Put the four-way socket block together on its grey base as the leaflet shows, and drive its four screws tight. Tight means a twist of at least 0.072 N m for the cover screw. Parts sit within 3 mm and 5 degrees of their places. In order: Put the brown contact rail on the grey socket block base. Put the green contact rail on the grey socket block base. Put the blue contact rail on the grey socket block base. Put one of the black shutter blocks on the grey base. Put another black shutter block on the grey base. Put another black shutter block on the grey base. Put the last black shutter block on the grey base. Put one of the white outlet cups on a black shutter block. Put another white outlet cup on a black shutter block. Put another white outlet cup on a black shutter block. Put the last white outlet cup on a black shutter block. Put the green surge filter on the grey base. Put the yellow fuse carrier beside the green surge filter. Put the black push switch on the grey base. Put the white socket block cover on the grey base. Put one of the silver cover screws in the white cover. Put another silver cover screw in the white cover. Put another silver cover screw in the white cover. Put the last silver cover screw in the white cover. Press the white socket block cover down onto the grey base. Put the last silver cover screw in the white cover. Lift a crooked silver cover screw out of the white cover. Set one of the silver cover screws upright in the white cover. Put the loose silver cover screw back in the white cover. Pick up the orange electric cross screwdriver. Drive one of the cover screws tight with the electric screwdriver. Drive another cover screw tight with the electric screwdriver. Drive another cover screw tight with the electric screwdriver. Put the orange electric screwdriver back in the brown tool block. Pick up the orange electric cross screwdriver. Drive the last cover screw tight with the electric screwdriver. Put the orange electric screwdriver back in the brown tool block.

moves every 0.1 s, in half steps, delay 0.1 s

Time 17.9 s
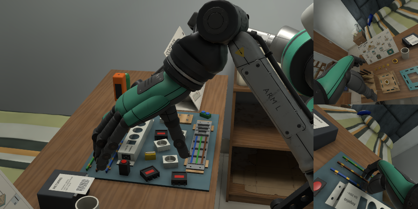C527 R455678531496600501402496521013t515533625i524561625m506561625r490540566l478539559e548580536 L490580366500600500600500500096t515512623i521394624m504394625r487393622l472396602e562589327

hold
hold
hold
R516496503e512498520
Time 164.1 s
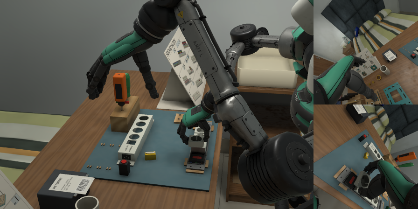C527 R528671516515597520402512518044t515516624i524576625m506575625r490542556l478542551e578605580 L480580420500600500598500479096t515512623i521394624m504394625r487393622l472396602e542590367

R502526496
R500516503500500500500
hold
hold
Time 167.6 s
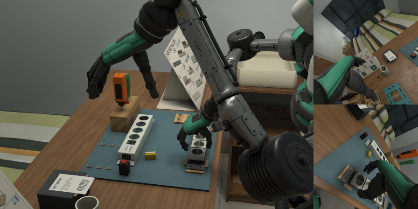C527 R528675514517596522403512522059t515510624i524584625m506584626r490541566l479539559e575609577 L480580420500600500598500479096t515512623i521394624m504394625r487393622l472396602e542590367

hold
Rt500498500i499503500m499495498
Rt500491501i496510501m499481489
Rt500484500i494517500m499463469
Rt500482498i494516498m500468461
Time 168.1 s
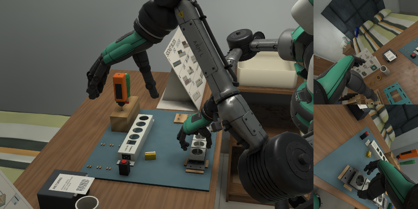C527 R528675514517596522403512522061t515506625i523589626m506576622r490541566l479539559e575609577 L480580420500600500598500479096t515512623i521394624m504394625r487393622l472396602e542590367

Ri495510497m501483464
hold
hold
Rt500499500m500500497
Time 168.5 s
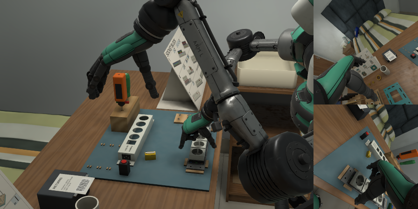C527 R528675514517596522403512522069t515489623i516602625m506544577r490541566l479539559e575609577 L480580420500600500598500479096t515512623i521394624m504394625r487393622l472396602e542590367

hold
hold
hold
R503494510498502501500t501502501i500497501e508490509
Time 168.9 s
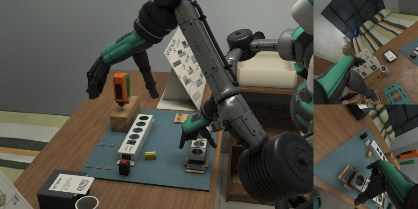C527 R528675514517596522403512522070t515488623i515602625m506544574r490541566l479539559e575609577 L480580420500600500598500479096t515512623i521394624m504394625r487393622l472396602e542590367

R506492526498504501500t500508501i499491500e519486520
R511494554495510504500t500511501i499489500e543486537
R516500575494514505500t500512500i500490499
R521504597492518506500t500512500i500490500
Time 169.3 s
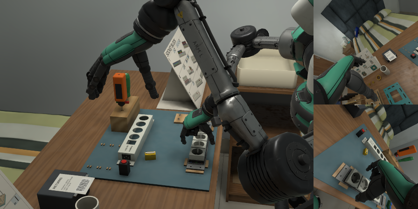C527 R529674521516597519404511526055t515498624i515591625m506544574r490541566l479539559e579607580 L480580420500600500598500479096t515512623i521394624m504394625r487393622l472396602e542590367

R524506607492520506500t500512500i500494500
R525508615494522508500t500506500i500495500
R525508615494522508500t500505500
R523510616494522508500t500505500i500493500
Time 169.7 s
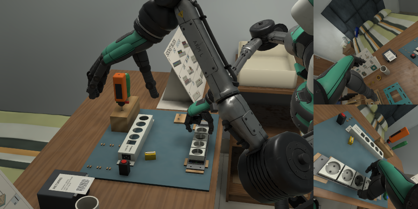C527 R534676542513598512408508539039t515510624i515583625m506544574r490541566l479539559e599605591 L480579421500600500598500478096t515512623i521394624m504394625r487393622l472396602e541590367

R523510616494522508500t500501500i500499500
R525510615494522508500t499500500
R525510615495520509500t500499500
R525510615495520509500
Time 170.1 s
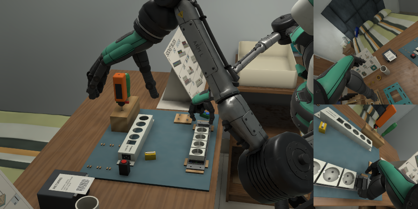C527 R539678565509599505415505552035t515512624i515581625m506544574r490541566l479539559e621601595 L480580420500600500598500479096t515512623i521394624m504394625r487393622l472396602e541590367

R525512612495520509500
R523510603495520509500
R519510588496516508500
R514510567498512507500
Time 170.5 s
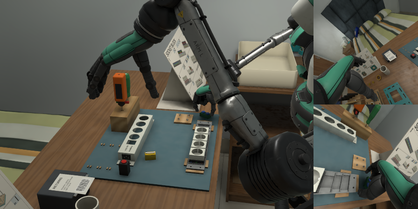C527 R544680587503600501422502563036t515512624i515581625m506544574r490541566l479539559e635597594 L480580421500600500598500479096t515512623i521394624m504394625r487393622l472396602e541590367

R510510544498508504500
R505506522
R502502509500502500500
hold
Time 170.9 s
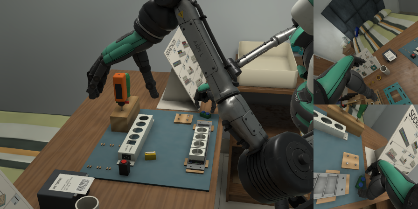C527 R546682595500600500425501566036t515512624i515581625m506544574r490541566l479539559e639595594 L480580421500600500598500479096t515512623i521394624m504394625r487393622l472396602e541590367

hold
R502510499501502502500
R504522499
R504528499
R502528499
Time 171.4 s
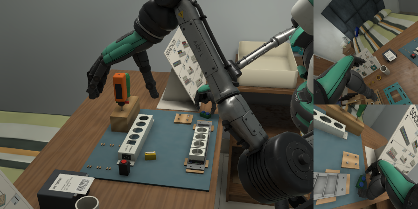C527 R546684594500600500426500567036t515512624i515581625m506544574r490541566l479539559e639596594 L480580420500600500598500479096t515512623i521394624m504394625r487393622l472396602e541590367

R500518500
hold
hold
Rt500503500i500497500
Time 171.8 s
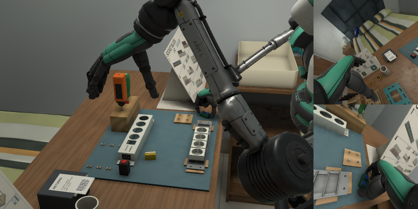C527 R546688594500600500426500567036t515512624i515581625m506544574r490541566l479539559e637597594 L480580421500600500598500479096t515512623i521394624m504394625r487393622l472396602e541590367

Rt500505500i500495500
Rt500505500i500495500
Rt500504500i500495500
Rt500504500i500495500
Rt500504500i500495500
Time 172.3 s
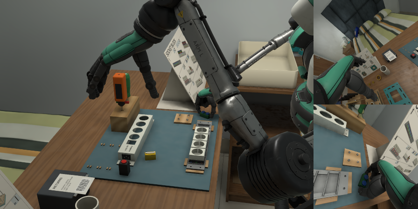C527 R546688594500600500426500567028t515517624i515576625m506544574r490541566l479539559e637597594 L480580421500600500598500479096t515512623i521394624m504394625r487393622l472396602e541590367

Rt500499500i500499500
Rt500509498i501491498m500500499r500500499l500500499
Rt501519496i502481496m500500497r500500497l500500497
Rt502526493i503475493m500500497l501500497
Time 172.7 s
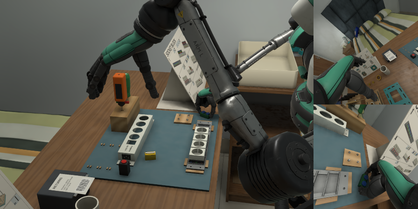C527 R546688594500600500426500567025t515519624i515573625m506544573r490541565l479539559e637597594 L480580420500600500598500479096t515512623i521394624m504394625r487393622l472396602e541590367

Rt502525494m500500497r500500497
Rt502526494i503475493m500500497r500500497l501501498
Rm500500497l500500498
Rt502526493m500500497r500500497l500500498
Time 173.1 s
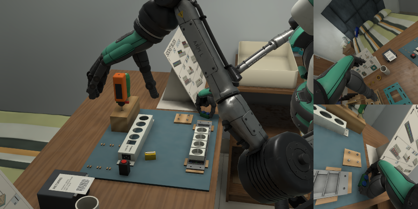C527 R546688594500600500426500567023t515520624i514573625m506544569r490541561l479540555e637597594 L480580420500600500598500479096t515512623i521394624m504394625r487393622l472396602e541590367

Rm500500497l500500498
Rm500500497r500501497l500501498
R500492500
R500476500m500501498l500501498
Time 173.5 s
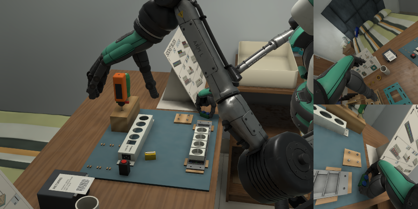C527 R546688594500600500426500567023t515520624i514573625m506544565r490541558l479540553e637597594 L480580421500600500598500479096t515512623i521394624m504394625r487393622l472396602e541590367

R498468491500494500500m500501498r499501499
R495470475500484500500
R493480457500472500500
R490482441500462500500r500501499l500501500
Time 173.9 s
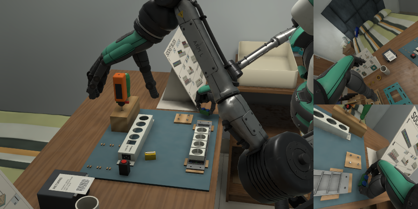C527 R546682591500600500421500562024t515520624i514573625m506545563r490542557l478541551e639595594 L480580420500600500598500479096t515512623i521394624m504394625r487393622l472396602e541590367

R487486431500456500500e504504499 Le501500502
R487486428500454500500
R486490433500458500500
R493498444499464498500
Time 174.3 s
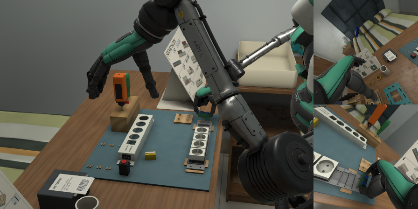C527 R543679578500600501407499536024t515520624i514573625m506545563r490543556l478542551e640596593 L480580421500600500598500478096t515512623i521394624m504394625r487393622l472396602e541590368

R492508462497476500500
R496522483498488501500
R499526496
hold
